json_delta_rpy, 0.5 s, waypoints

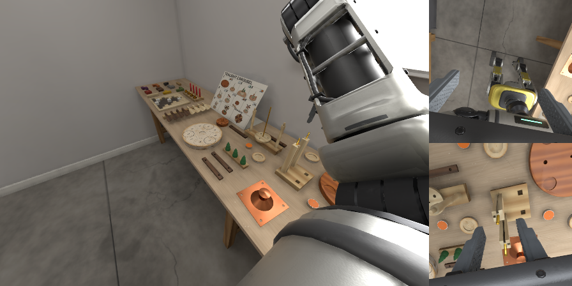R 268 -634 1083, 0 0 -100, -100 -1 0, 44. L 306 153 1407, 0 0 -100, 0 -100 0, 110. Base. Head -35 40. Camera 110 -48 1371, 63 -44 -64, -57 -82 0

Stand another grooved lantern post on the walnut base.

{"right": {"position": {"x": 7.3, "y": 7.4, "z": -71.0}, "rotation": {"roll": 0.0, "pitch": 0.1, "yaw": -0.1}}, "left": {"position": {"x": 0.0, "y": -0.3, "z": 0.0}}, "base": {"forward": -0.3, "left": 0.0, "turn_left": 0.0}}
